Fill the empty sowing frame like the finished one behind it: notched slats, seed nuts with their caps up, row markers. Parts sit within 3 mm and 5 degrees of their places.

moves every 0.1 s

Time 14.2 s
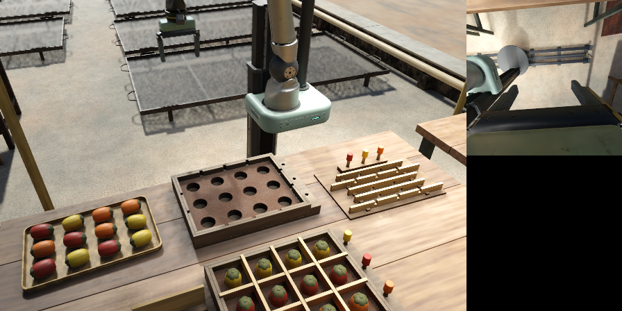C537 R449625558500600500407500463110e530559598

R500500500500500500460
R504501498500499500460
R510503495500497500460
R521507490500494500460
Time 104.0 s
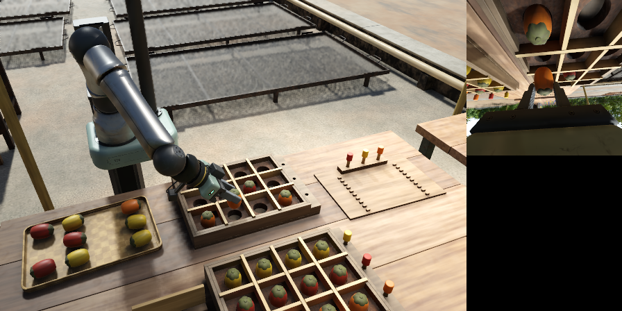C537 R498676440566571525464500593036e405586480

hold
R500502500
R500508500
R500516500
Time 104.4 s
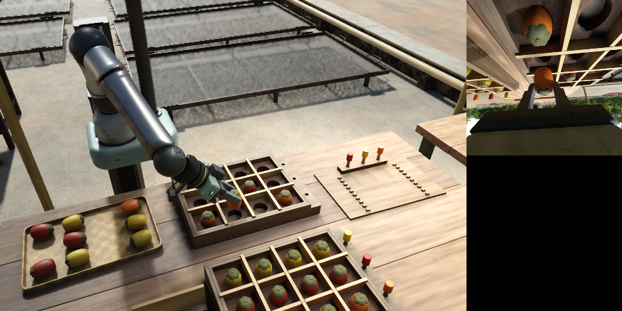C537 R498677440566571525464500593036e405587479

R500524500
R500529500500500501500
R500524500
R500516501
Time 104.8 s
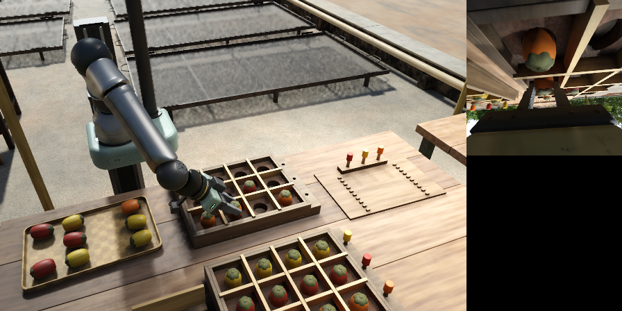C537 R498687440565571525464500593036e407592475

R500508501
R500504500500500500510
R500501500500500500507
R500501500
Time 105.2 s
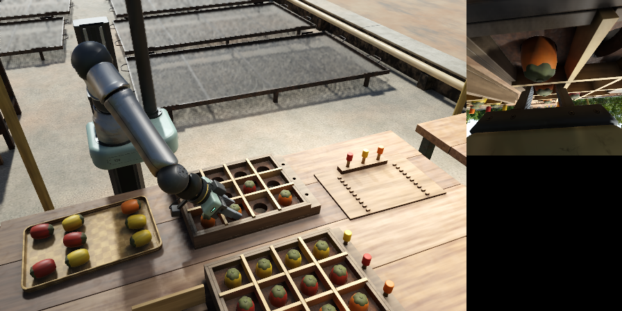C537 R498691440565571525464500593043e407593474

hold
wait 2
R500493500
R498485499
R492477497500499500500
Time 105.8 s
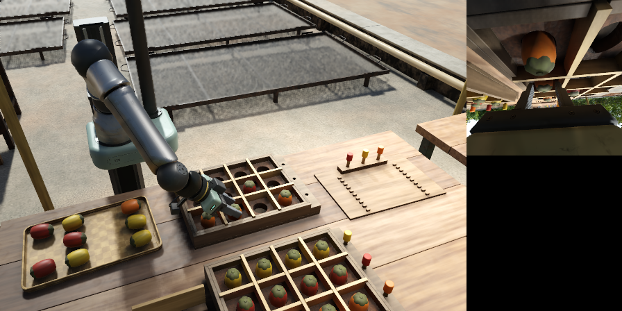C537 R498688440565571525464500593043e407591475

R483474494500498500500
R468481490500497500500
R456493486500496500503
R451501484500495500500
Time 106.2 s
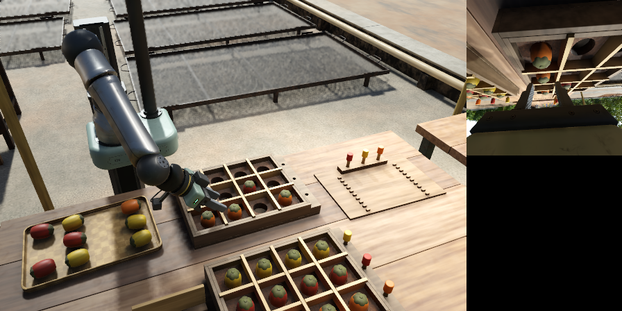C537 R485680435564571528461500592045e400587477

R451504484500495500500e474504492
R451506484501495499500e475506491
R451506484501495499500e478507491
R451506484500495500500
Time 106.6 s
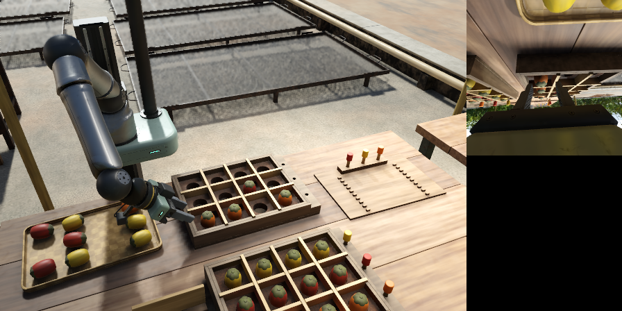C537 R463682428563571533454500589046e390589473

R451506484500496500500
R451507483500496500500
R452506484500495500500
R454506485500495500500
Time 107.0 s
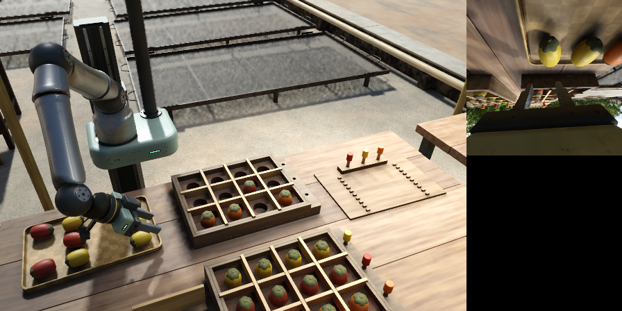C537 R442685420561571537448500585046e381593470

R458505486500496500500
R469504490500497500500
R481502494
R492501498
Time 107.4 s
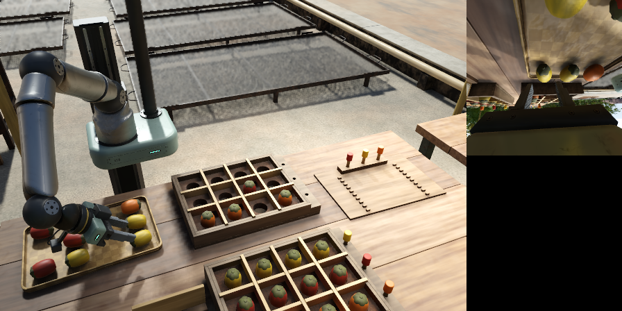C537 R428686416559570539444500583046e376597467

hold
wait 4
R501500500
hold
hold
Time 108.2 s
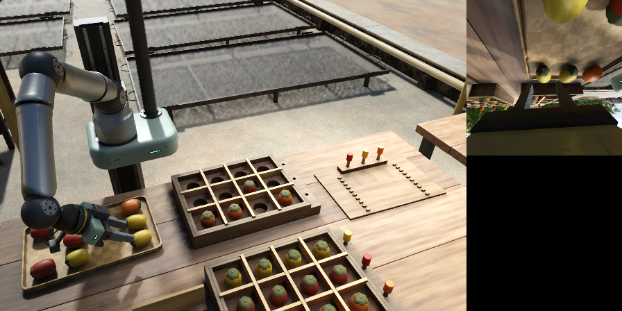C537 R427686416559571539444500583046e376597467

hold
R502506501
R505512503
R507519504
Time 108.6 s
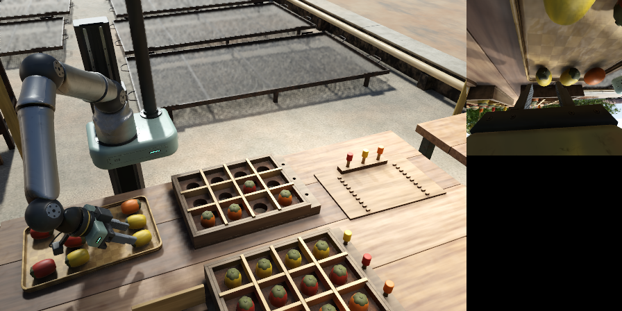C537 R429690416559571539444500583046e376598467

R507522505500499501500
R505520504
R503514502500500500500
R501507501
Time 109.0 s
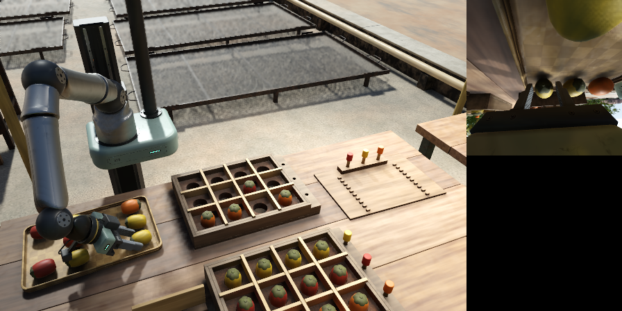C537 R431697418558571540443500582046e378601464

hold
hold
R500500500500500500485
hold
hold
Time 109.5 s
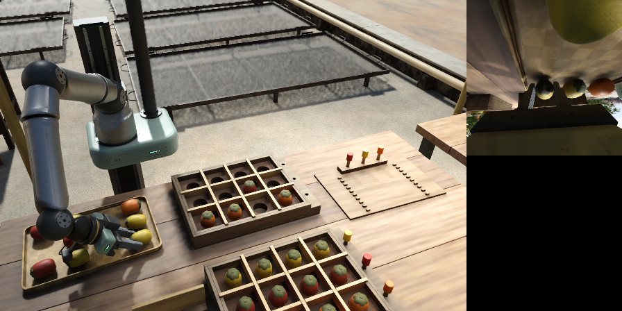C537 R431698418558571540443500582036e378602464

hold
hold
R500500500500500500494
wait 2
R500493500
R500484500499500502500
R502473502496501507500
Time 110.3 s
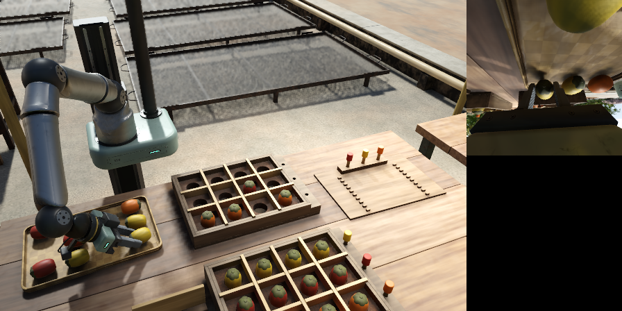C537 R431696418558571540444500583036e378599465

R506465505494502512500
R512463511493502516500
R518466517492502517500
R524474522492502517500
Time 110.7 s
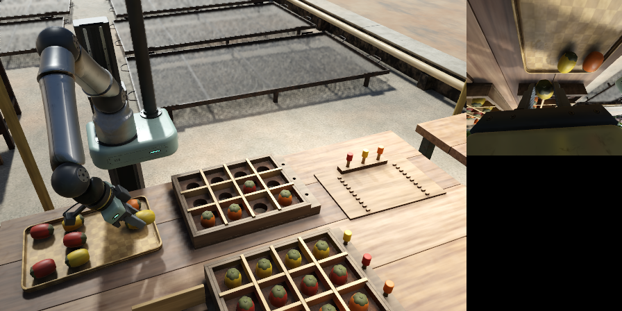C537 R436679422542586529447497584036e388583480

R528481526492502517500
R531489528492502517500e526479533
R532494529491502517500
R532498529491502517500
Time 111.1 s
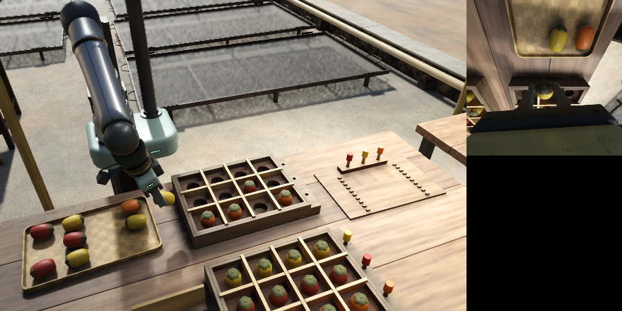C537 R448674435519597516450495587036e400573495

R533500529492502517500
R532500529492502517500
R532500529492502517500
R532500530492502516500
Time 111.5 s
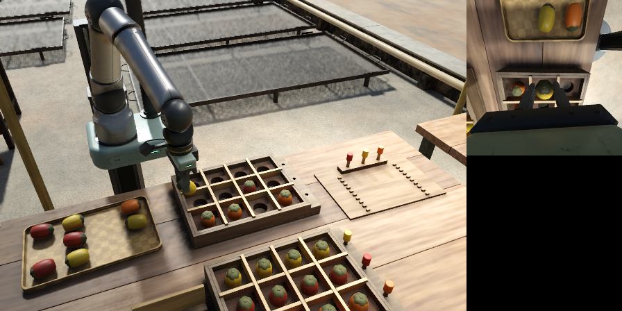C537 R462674448493600503454495589036e413571504

R533500530491502516500
R532499529491502517500
R533500530492503517500
R532501529492503517500
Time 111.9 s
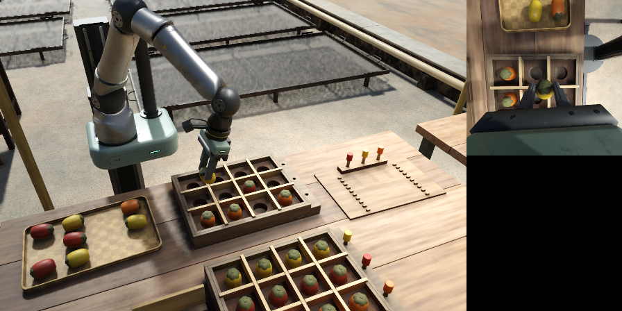C537 R477674461469595490458496591036e428575511

R532501530491502517500
R532501529491502517500
R532501529492502517500
R531502528493502516500
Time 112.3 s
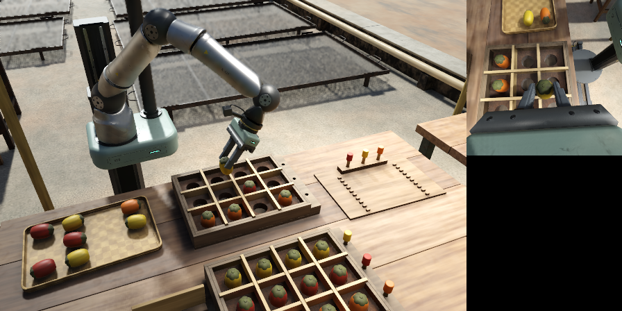C537 R490674474446581480462498593036e447586516

R528504526493502514500e537535510
R521506520495501509500
R513506512498500504500
R506503506
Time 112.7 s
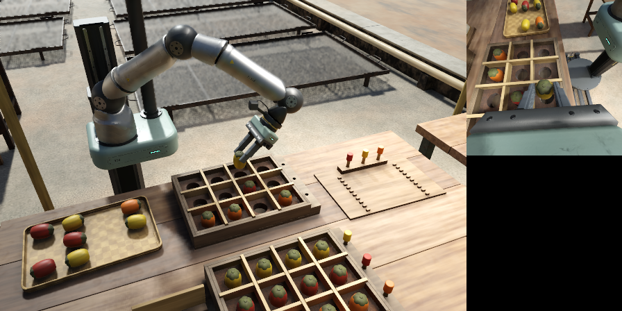C537 R500676483434571475464500593036e459598520

R502502501500501500500
hold
R499500500
R499501500
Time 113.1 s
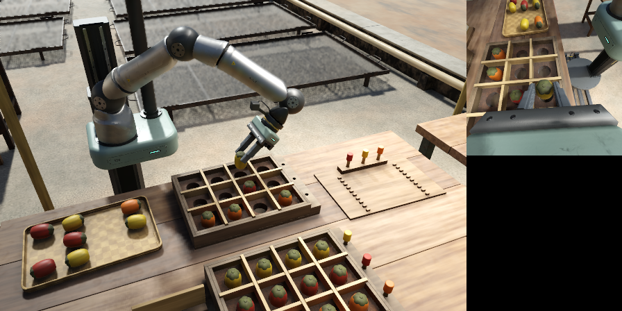C537 R500676484434571475465500594036e459598520

R500507500
R500516501
R500524501
R500528500
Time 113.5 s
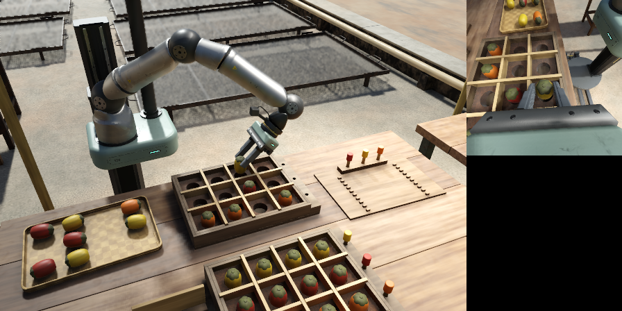C537 R500683484434571475465500594036e461601520

R500524500
R500516500
R500508500
R500504500500499500510
